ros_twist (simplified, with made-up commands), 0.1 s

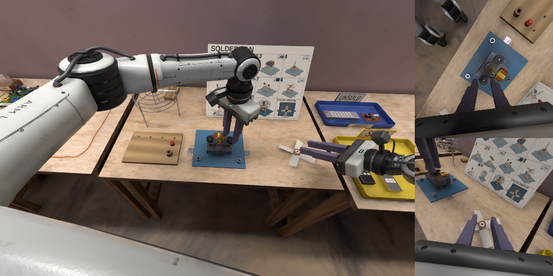R 573 -252 64, 52 64 -57, 77 -64 0, 37. L 528 25 104, 0 0 -100, 59 81 0, 33. Base. Head 13 51. Camera 144 17 561, 61 14 -78, 23 -97 0

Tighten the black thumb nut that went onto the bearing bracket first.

right_twist: {linear: {x: 0.000, y: 0.000, z: 0.000}, angular: {x: 0.00, y: 0.00, z: 0.00}}
right_gripper: {position: 0.037}
left_twist: {linear: {x: -0.003, y: 0.003, z: -0.020}, angular: {x: 0.03, y: 0.03, z: -0.01}}
left_gripper: {position: 0.033}
cmd_vel: {linear: {x: 0.000, y: 0.000}, angular: {z: 0.00}}
head: {pan: 0.00, tilt: 0.00}
